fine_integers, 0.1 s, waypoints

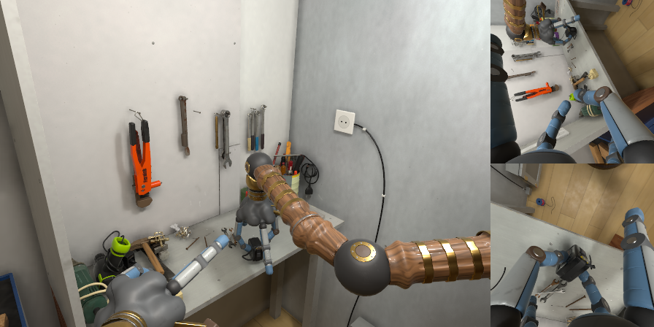R 787 -3 57, 0 0 -100, 41 91 0, 28, tips 0 -24 178, 129 0 171, 0 24 177, -133 0 168. L 601 410 251, 68 -59 -44, -68 -27 -69, 15, tips 0 17 179, 146 0 157, 0 -17 179, -141 0 162. Camera 144 607 694, 70 -61 -37, -65 -76 2
78656,-296,5713,6547,30715,67,2795,0,-2381,17772,12870,9,17131,29,2375,17749,-13265,-20,16811,60085,40956,25060,-18215,18512,-16229,1515,0,1738,17914,14604,-1,15730,-2,-1737,17900,-14145,14,16159

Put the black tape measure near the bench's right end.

78671,-264,6773,6545,30710,58,1318,0,-919,16909,13116,8,16936,26,125,16434,-12719,-20,17198,60109,40910,25040,-18215,18521,-16320,1512,0,1725,17908,14559,-1,15779,-2,-1765,17914,-14544,14,15764
